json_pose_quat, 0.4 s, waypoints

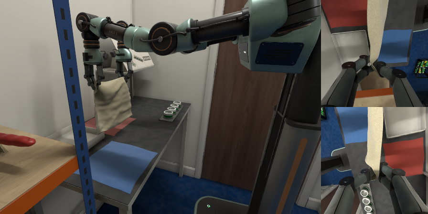R 650 -10 1044, -8 16 -98, 98 -19 -11, 0, tips 0 -5 144, 12 1 147, -12 0 147. L 690 165 1045, -3 2 -100, -98 21 3, 0, tips 0 1 145, 12 -5 147, -12 -1 145. Base. Camera 237 770 1216, 26 -90 -34, -96 -28 3
{"right": {"position": [0.650, -0.010, 1.044], "rotation": [0.089, -0.771, -0.630, -0.022], "gripper": 0.000, "thumb": [0.000, -0.005, 0.144], "index": [0.012, 0.001, 0.147], "middle": [-0.012, 0.000, 0.147]}, "left": {"position": [0.690, 0.165, 1.045], "rotation": [0.002, 0.627, -0.779, -0.017], "gripper": 0.000, "thumb": [0.000, 0.001, 0.145], "index": [0.012, -0.005, 0.147], "middle": [-0.012, -0.001, 0.145]}, "base": [0.000, 0.000, 0.000]}

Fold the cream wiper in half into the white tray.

{"right": {"position": [0.650, -0.010, 1.043], "rotation": [0.091, -0.771, -0.630, -0.025], "thumb": [0.000, 0.022, 0.127], "index": [0.012, -0.022, 0.132], "middle": [-0.012, -0.023, 0.132]}, "left": {"position": [0.691, 0.165, 1.044], "rotation": [-0.003, 0.627, -0.778, -0.025], "thumb": [0.000, -0.027, 0.125], "index": [0.012, 0.020, 0.133], "middle": [-0.012, 0.020, 0.133]}}
